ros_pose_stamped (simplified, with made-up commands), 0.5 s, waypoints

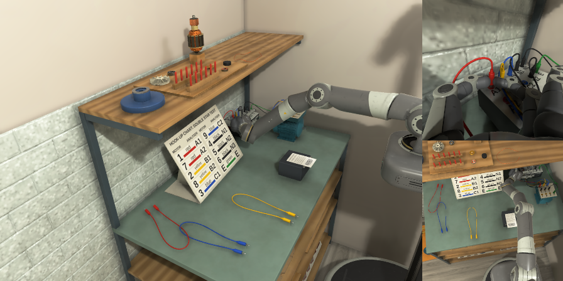R 945 -269 103, 70 -70 -13, -71 -71 -2, 4, tips 0 -16 159, 30 121 160, 0 10 161, -30 126 155. Base. Camera 160 1200 910, 47 -73 -49, -86 -51 -6
pose: {position: {x: 0.9449, y: -0.2690, z: 0.1035}, orientation: {x: 0.693, y: -0.294, z: 0.611, w: 0.244}}
gripper: {position: 0.0035}
thumb: {thumb_x: 0.0000, thumb_y: -0.0164, thumb_z: 0.1592}
index: {index_x: 0.0303, index_y: 0.1209, index_z: 0.1603}
middle: {middle_x: 0.0000, middle_y: 0.0104, middle_z: 0.1610}
ring: {ring_x: -0.0303, ring_y: 0.1259, ring_z: 0.1551}
base: {forward: 0.0000, left: 0.0000, turn_left: 0.000}

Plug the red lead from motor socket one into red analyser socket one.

pose: {position: {x: 0.9449, y: -0.2687, z: 0.0982}, orientation: {x: 0.684, y: -0.317, z: 0.603, w: 0.262}}
gripper: {position: 0.0000}
thumb: {thumb_x: 0.0000, thumb_y: -0.0066, thumb_z: 0.1529}
index: {index_x: 0.0303, index_y: 0.1259, index_z: 0.1554}
middle: {middle_x: 0.0000, middle_y: -0.0032, middle_z: 0.1528}
ring: {ring_x: -0.0303, ring_y: 0.1257, ring_z: 0.1553}
